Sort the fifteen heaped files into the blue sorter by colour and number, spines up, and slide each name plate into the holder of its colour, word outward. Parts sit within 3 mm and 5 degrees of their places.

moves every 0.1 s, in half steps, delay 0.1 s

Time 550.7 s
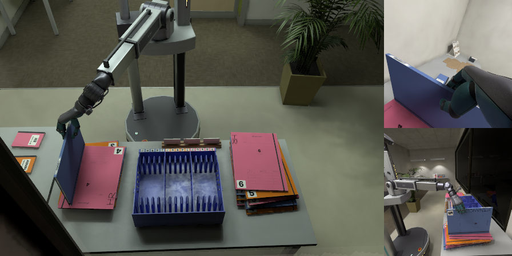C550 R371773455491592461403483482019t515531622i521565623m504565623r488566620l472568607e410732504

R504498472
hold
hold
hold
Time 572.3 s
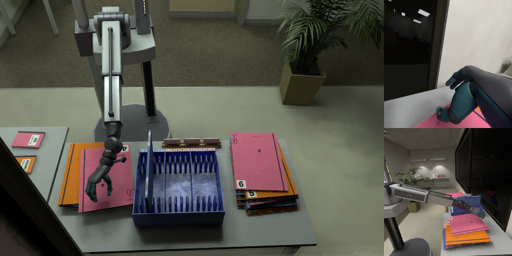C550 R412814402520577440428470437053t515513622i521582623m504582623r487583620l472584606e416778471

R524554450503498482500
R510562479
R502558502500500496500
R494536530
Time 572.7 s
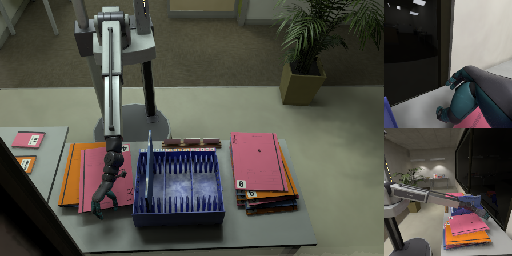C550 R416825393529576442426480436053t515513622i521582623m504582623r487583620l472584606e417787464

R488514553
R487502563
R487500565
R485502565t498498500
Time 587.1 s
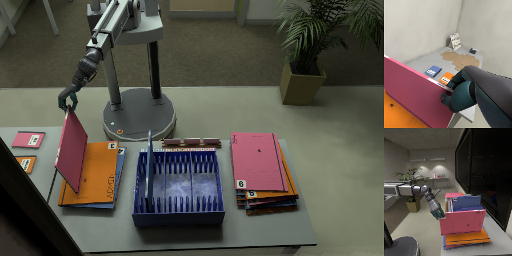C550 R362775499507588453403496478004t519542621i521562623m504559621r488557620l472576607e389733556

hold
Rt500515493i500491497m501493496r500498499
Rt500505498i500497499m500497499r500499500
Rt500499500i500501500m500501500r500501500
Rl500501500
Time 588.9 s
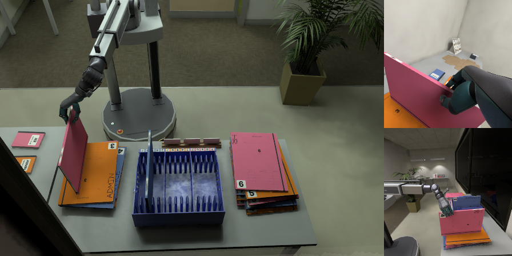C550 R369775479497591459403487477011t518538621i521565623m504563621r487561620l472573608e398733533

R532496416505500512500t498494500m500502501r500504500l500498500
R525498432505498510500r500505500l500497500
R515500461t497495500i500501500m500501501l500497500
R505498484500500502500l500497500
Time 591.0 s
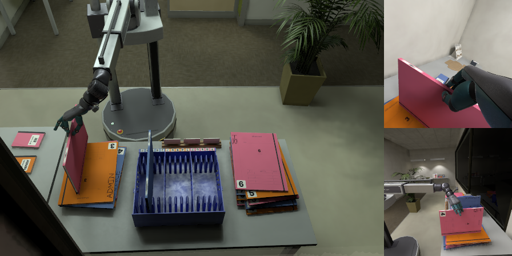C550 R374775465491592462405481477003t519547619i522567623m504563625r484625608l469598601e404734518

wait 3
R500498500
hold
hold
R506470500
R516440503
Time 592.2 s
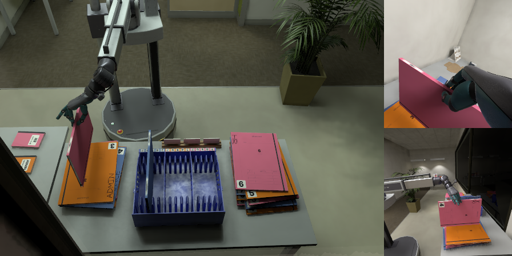C550 R387754468491592462404481478003t519547619i522567623m504562625r484629606l469599599e416716521

R589404521
R589404519500502498500
R589404519
R591408519500502500500
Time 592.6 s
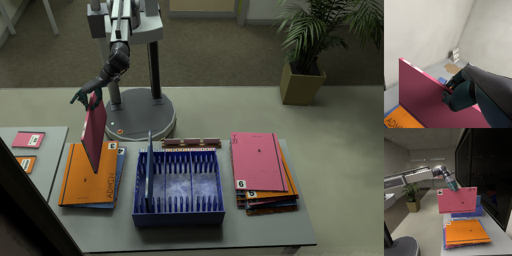C550 R406735472491592462404482479003t519547619i522567623m504562625r484629606l469599599e432699524

R599418522500502500500
R606432524502502498500
R614450527502502498500
R620468527500504498500
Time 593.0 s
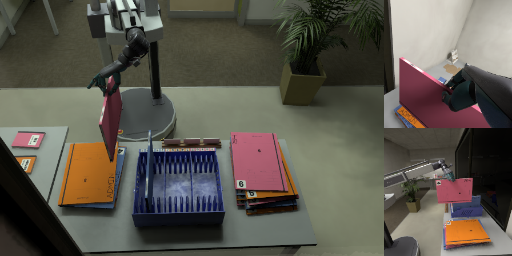C550 R428720477491592462403483480003t519547619i522567623m504562625r484629606l469599599e451686527

R624486528
R626496528500502498500
R626498528500502498500
R622500527500502498500
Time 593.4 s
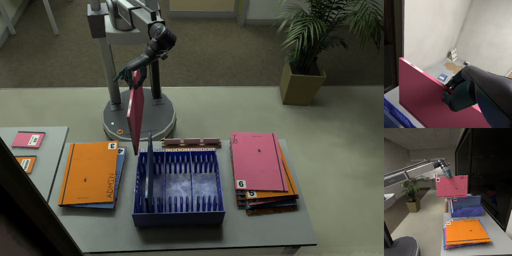C550 R454718483491592462403483483003t519547619i522567623m504562625r484629606l469599599e474684531

R605500522500502498500
R581500516
R543498509
R514498503
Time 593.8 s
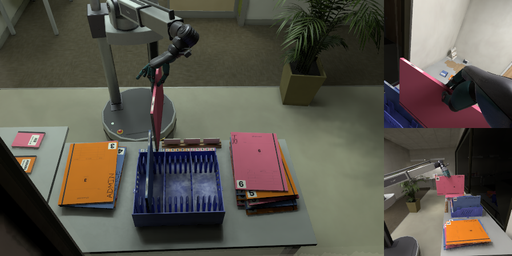C550 R472719487491592462403484484003t519547619i522567623m504562625r484629606l469599599e490684534

hold
hold
hold
hold
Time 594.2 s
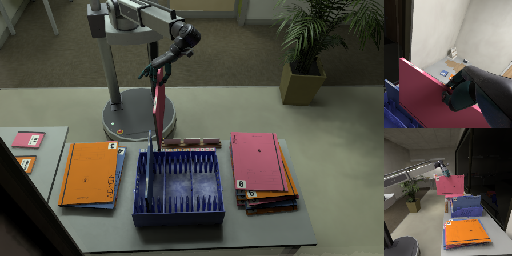C550 R472719486491592462403484484003t519547619i522567623m504562625r484629606l469599599e490684534

R496498500
hold
hold
hold
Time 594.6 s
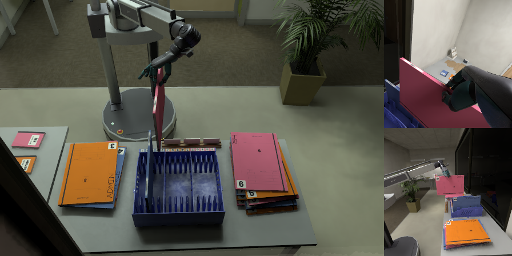C550 R472719487491592462403484483003t519547619i522567623m504562625r484629606l469599599e490684534

B502502500
B508507500
B517514500
B526521500
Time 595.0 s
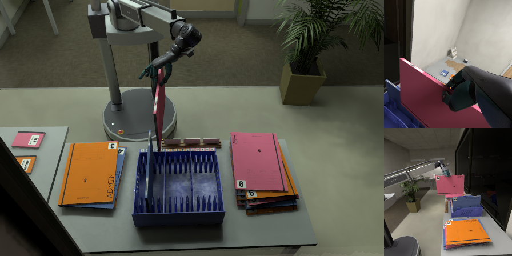C550 R475718484491592462403484484003t519547619i522567623m504562625r484629606l469599599e494684531

B534527500
B541533500
B546537500
B550541500
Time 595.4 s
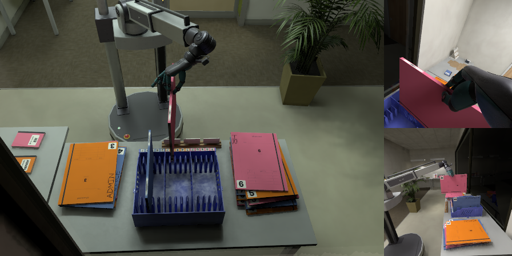C550 R492719471491592462403484483003t519547619i522567623m504562625r484629606l469599599e510684518

B553543500
B553543500
B552542500
B549539500
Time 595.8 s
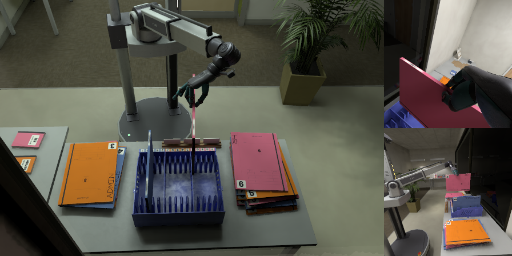C550 R514719453491592462403484483003t519547619i522567623m504562625r484629606l469599599e532684500

R494496502500502500500 B545535500
B538530500
R494494502500500500500 B530525500
R496494504 B521518500
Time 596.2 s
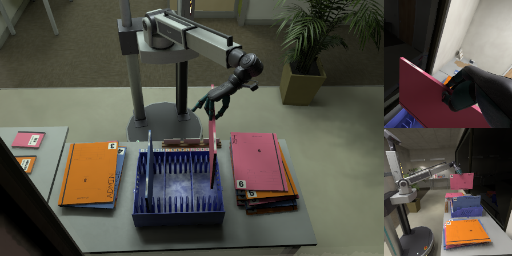C550 R530719439491592463403484484003t519547619i522567623m504562625r484629606l469599599e548684487

B512510500
hold
hold
hold
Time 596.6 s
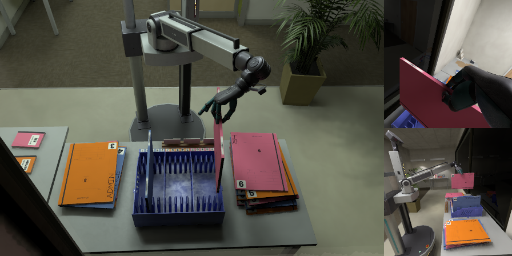C550 R533719437491592463403484484003t519547619i522567623m504562625r484629606l469599599e551684484

hold
hold
hold
hold
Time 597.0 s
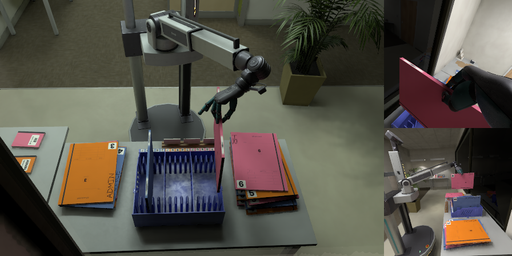C550 R533719437491592463403484484003t519547619i522567623m504562625r484629606l469599599e551684484

hold
hold
hold
R496498504500494502500
R495498508502488506500
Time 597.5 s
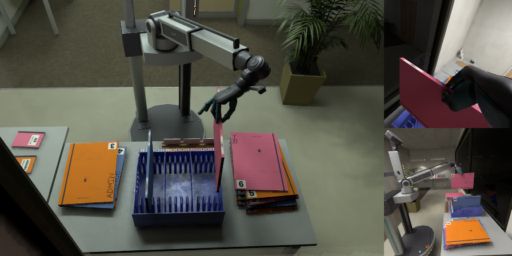C550 R533719437491592462403484484003t519547619i522567623m504562625r484629606l469599599e551684485

R496498506502490504500
R498498502500496502500
hold
R498504500
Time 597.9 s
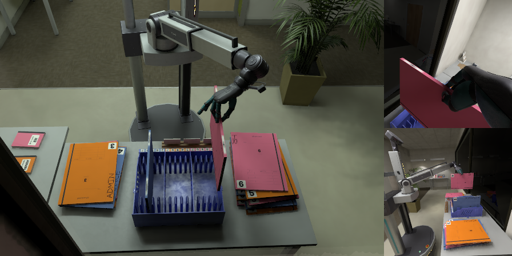C550 R533719438490592462404481478003t520547619i522567623m504562625r484629606l469599599e551685487

R496532500
R496564500
R498588502
R498598502
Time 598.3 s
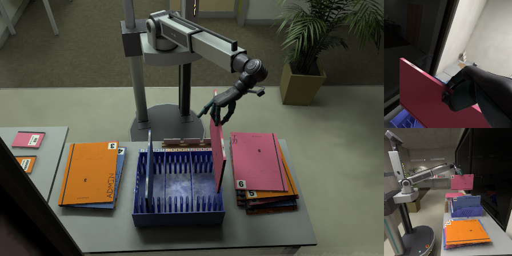C550 R533728438490592462404481478003t520547619i522567623m504562625r484629606l469599599e550696487

R498600502
R498596502
R498580502
R498564500
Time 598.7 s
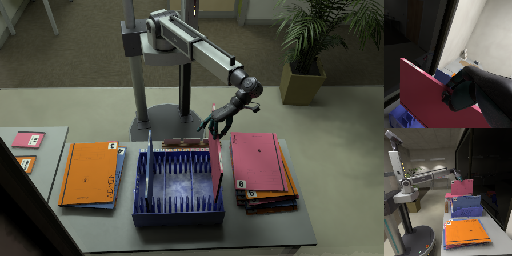C550 R533749439490592462404481478003t520547619i522567623m504562625r484629606l469599599e550713488

R498550494
R497544488
R497542482
R497544484
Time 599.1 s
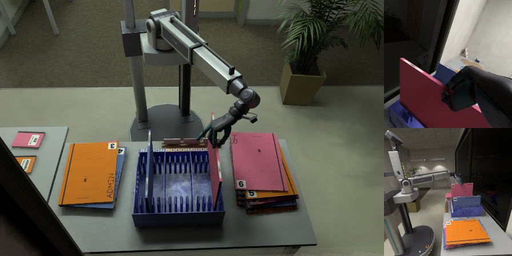C550 R533760437490592462404481478003t520547619i522567623m504562625r484629606l469599599e550722486

R499550490
R498558498
R498566504
R497570508
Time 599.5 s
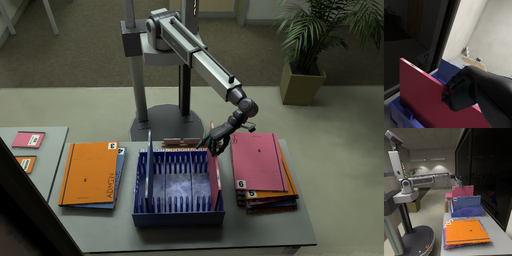C550 R533772436490592462404481478003t520547619i522567623m504562625r484629606l469599599e550733485

R499564508
R498552506
R498528502
hold
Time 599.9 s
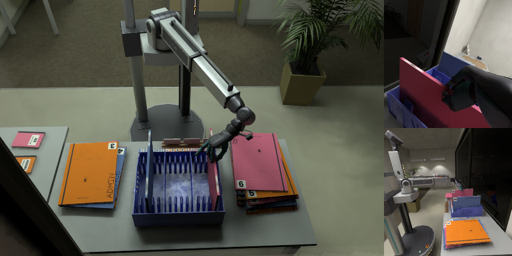C550 R533784437490592462404481478003t520547619i522567623m504562625r484629606l469599599e550742486

hold
Rt498501501i500505500m500507500r499511490l497511493
Rt498502500i500507500m500508499
Rt498505498i500507500m500508499r499509490l497510493
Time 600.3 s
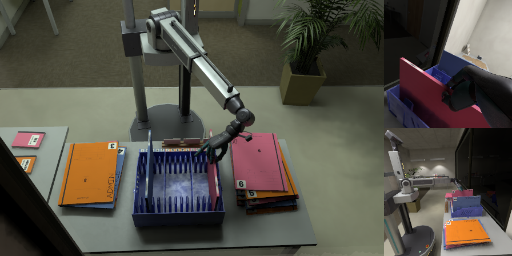C550 R533785437490592462404481478007t519547619i522571624m504567624r483637599l467607595e550743486

Rt499507496i500506500r499505494l497508493
Rt499506496i500502500m500499501l497507493
Rt499502497i500497500m500496501l497507493
hold
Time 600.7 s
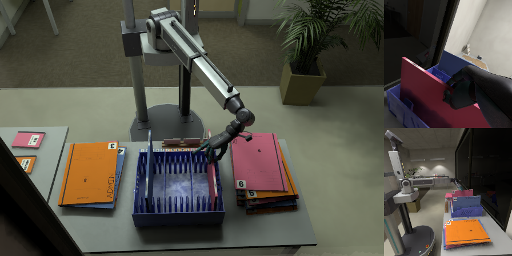C550 R533785437490592462404481478007t518551616i522576624m504570625r482641593l463616587e550743486

hold
hold
R496464498t498479504i498482497m500490496r505466525l508486513
R492430497t499489501i498474494m500486494r505457527l510479517
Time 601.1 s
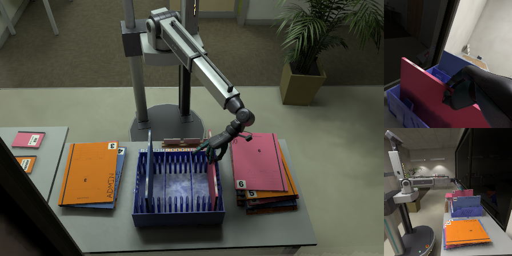C550 R533783437490592462404481478008t517546617i522571624m504566624r483637599l464616587e550741486

R478412496498500498500t502507494i498472492m501483493r504458521l508478515
R456420493496502498500t502514492i499481493m501490495r501475506l504484509
R417450484492506495500t502511494i500490496m500496498r501485501l501489505
R381482477490508495500t499470506i502511504m499510505r500501500l500503498
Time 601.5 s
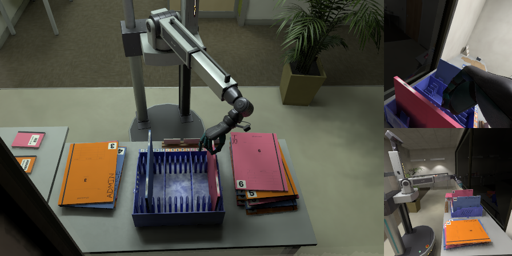C550 R524768435492591460404482480000t516542616i519551619m505551618r487592620l472592603e542728486

R364498473488510495500t499474506i502510503r500501500l500504498
R363500475488510495500t499480505r500499500l500502499
R363502475486510495500t499499501r500492500l500496502
R362502473486510495500t500508500r500490500l500496502
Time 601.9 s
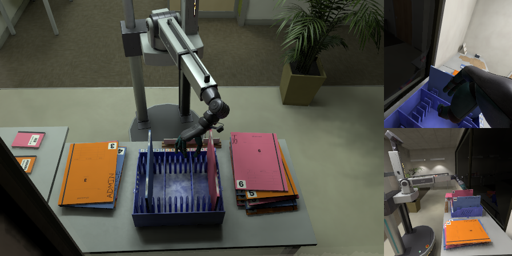C550 R499767431492589454402485487027t515518622i521560622m504561623r487592620l472595602e524728484

R362502473487510493500t500511500r500490500l500495502
R364500473488510493500t500511500r500490500l500494502
R362500473488510495500t501510497i500496499m500497498r500489500l501492503
R364502473488510495500t503523490i499487496m500492497r500489500l501491503
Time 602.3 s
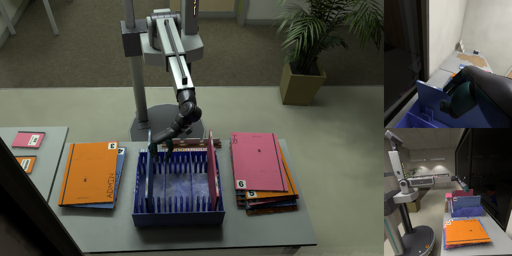C550 R467767425493584446401489496014t515532622i521560622m504561623r487578620l472587605e493729480

R364506473486510495500t500499500i500501500m500501500r500499500l500503499
R364512473486510495500t499496503m500503501r500500499l500503499
R369528476488510495500t498492505m500505502r500498500l500501500
R373546476488510495500t501506498i500499500m500498499r500492500l500494502
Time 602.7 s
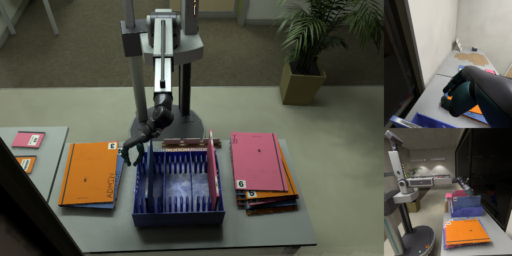C550 R439770419493579439400494504012t515534622i521560622m504561622r487574619l472587605e470733476

R383568477488510495500t500499500i500504501m500501500r500499500l500501500
R391584478490508495500t500499500i500502500m500501500r500498500l500501500
R397594478490508495500t501507498i500498500m500498500r500497500l500498500
R403594481490508497500t502519492i500490497m500494498r500492500l500493502
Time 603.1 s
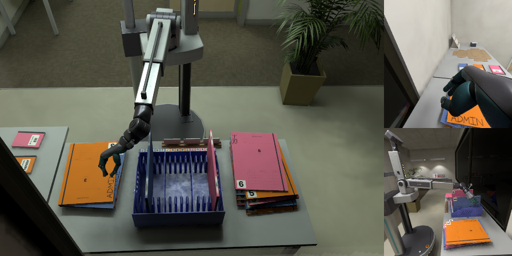C550 R415785415492575434401498510010t515536621i521562622m504561622r487569620l472585606e450747472

R419584484492506497500t503522490i500489497m500493498r500492500l500490502
R437566487494504498500t499491504i500503501m500503501r500498500l500502500
R464540493t499491504i500504501m500504501r500498500l500501500
R488514497500502500500t499486505m500506502l500487501
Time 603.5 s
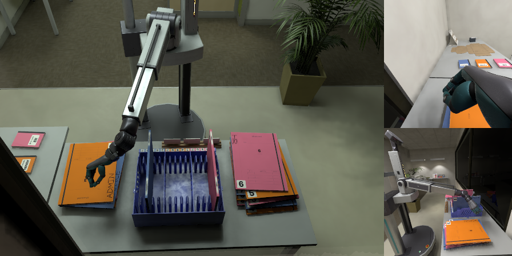C550 R401799412491572431401500513003t516541620i521560622m504559622r487563620l472581607e438760470

R500502500l500487501
Rl500488501
Rl501495500
Rl501496500
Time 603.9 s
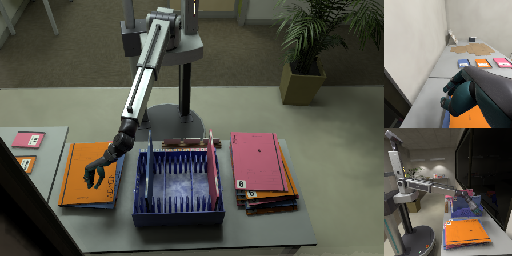C550 R401799412490572431401500514012t515534622i521561622m504561623r487562620l472566608e438760469

R504500498l500498500
Rl499500500
hold
R502502498l500501500
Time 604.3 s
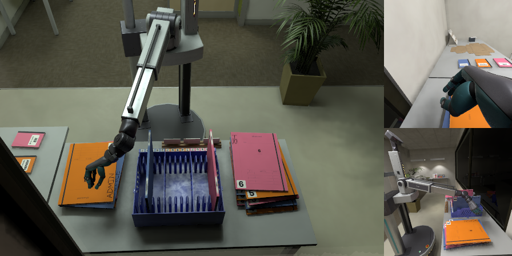C550 R402799412490572431401500514012t515534622i521561622m504561623r487562620l472564608e439760469

hold
hold
B499498500
B493493500
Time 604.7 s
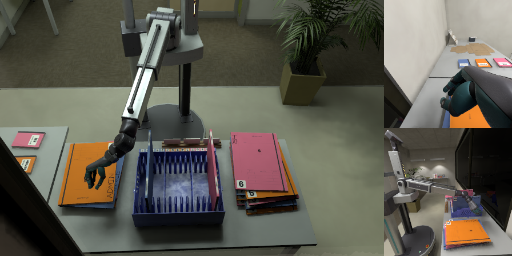C550 R402799412490572431401500514012t515534622i521561622m504561623r487562620l472565608e439760469

B485486500
B477478500
B471471500
R496498502 B465466500
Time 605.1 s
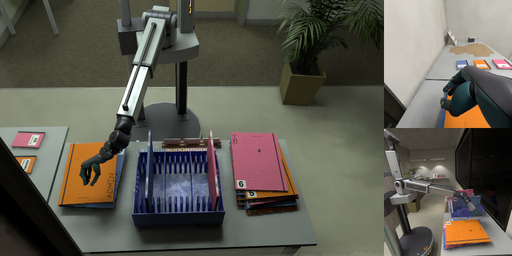C550 R392799419490572431401500514012t515534622i521561622m504561623r487562620l472565608e428760476

B461462499
B459459499
B458458500
B459460500
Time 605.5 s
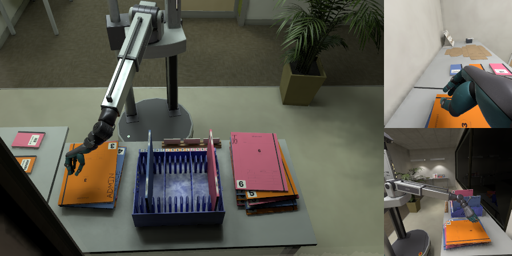C550 R371799432490572431401500514012t515534622i521561622m504561623r487562620l472565608e408760489

B461462500
B466467500
B472472500
B478478500
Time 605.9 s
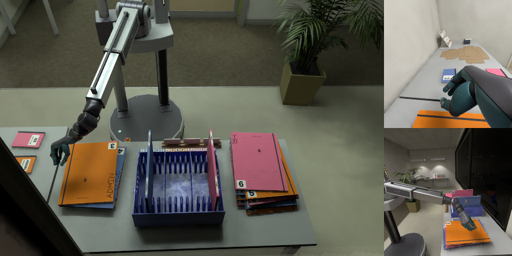C550 R354799444491572431401500514012t515534622i521561622m504561623r487562620l472565608e392760500

B486486500
B494494500
hold
hold
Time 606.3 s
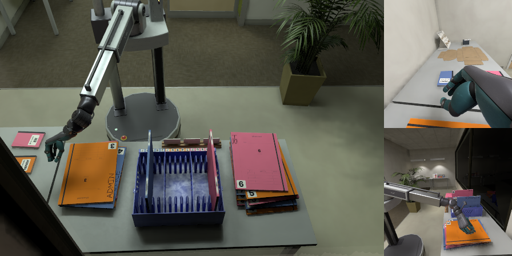C550 R350799446490572431401500514012t515534622i521561622m504561623r487562620l472565608e387760503

hold
hold
hold
hold
hold
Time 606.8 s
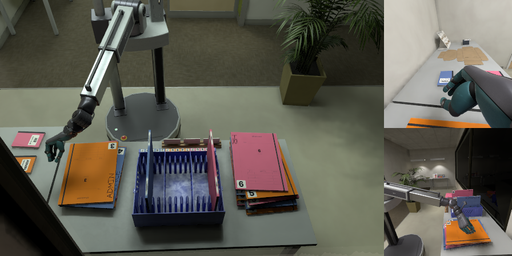C550 R350799446490572431401500514012t515534622i521561622m504561623r487562620l472565608e387760503

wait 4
R498500500
hold
hold
hold
R500534502t500495500i500505501m500505500r500505500l500505500
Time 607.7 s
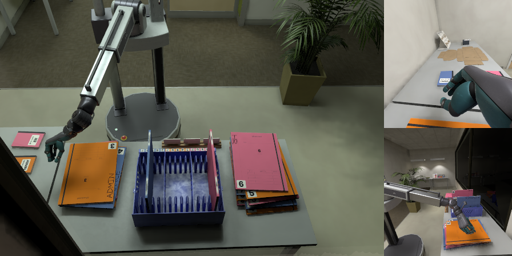C550 R350799446490572431401500514012t515534622i521561622m504561623r487562620l472565608e387760503

R498568502t500493500i500507501m500507500r500507500l500507500
R496588500l501505500
R496590500l500503500
R498580500500502500500
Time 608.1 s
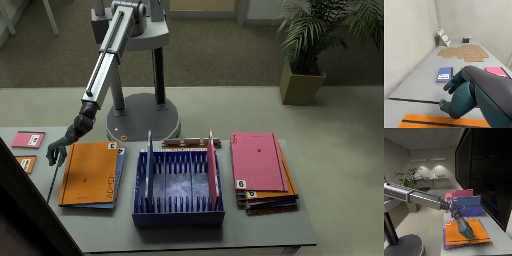C550 R349813446490572431401500514025t515528622i521567623m504568623r487568620l472571608e386775503

R502566500
R512550501l500501500
R524538502
R540522503
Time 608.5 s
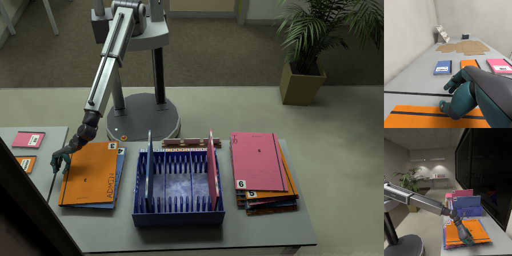C550 R351826447490572431401500515026t515527622i521568623m504568623r487569620l472572608e389785502

R554506504
R560500505
R562500505
R562500505
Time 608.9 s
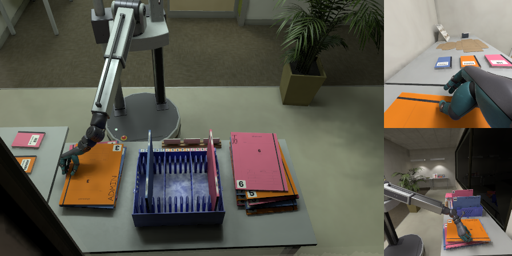C550 R361828448490572431401500515026t515527622i521568623m504568623r487569620l472572608e399785503

R562500503
R558502502r500498499
R552498504
R533478511502496504500
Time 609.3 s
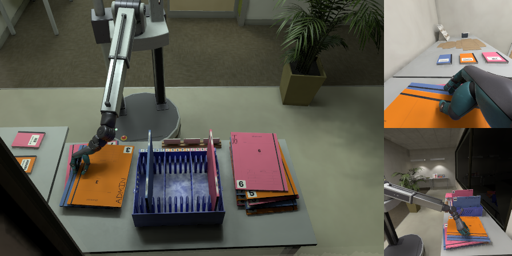C550 R374828449489572431401500515026t515527622i521568623m504568623r487570620l472572608e409785504

R518458523501492510500
R536466551504484524500
R568484579505476538500
R585496595507472547500r500501500
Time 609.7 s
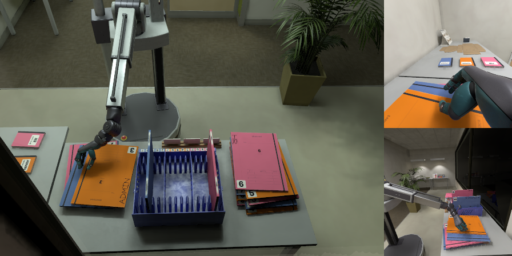C550 R382822456486572432401487506026t515527622i521568623m504568623r487568619l472572608e418783517

R589498597506470547500
R587500597508470547500
R587500597509470547500
R587500595508470549500
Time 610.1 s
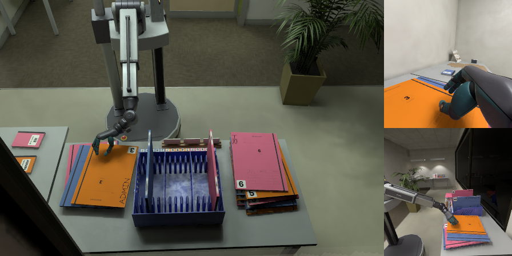C550 R400821477477570432412455484026t515527622i521568623m504568623r487569619l472572608e433790542

R587500593507470547500
R588502587507470547500
R588502577509470547500
R588502561509470547500
